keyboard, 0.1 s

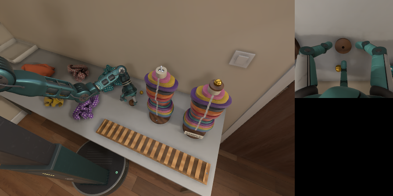R -163 848 586, -1 100 0, -57 0 82, 70, tips 0 -43 152, 37 22 152, -38 22 153. Base. Camera 1692, -5 82 57, 100 6 0

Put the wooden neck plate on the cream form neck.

> f6
